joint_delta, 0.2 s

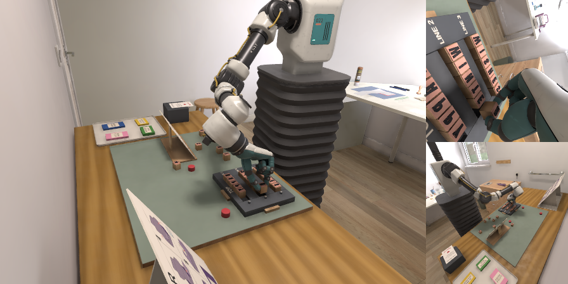R joints 20 40 74 83 -96 -127, 450 -388 68, 43 18 -88, -38 92 0, 9, tips 16 30 124, 16 64 125, 6 45 62, -10 43 56, -22 41 51. Torso joints 436. Base. Camera 1063 -714 534, -86 25 -44, 27 96 2

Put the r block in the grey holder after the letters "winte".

R500500493500497490491t501512497i502489497m500499501r500499500l501500500 B500500500
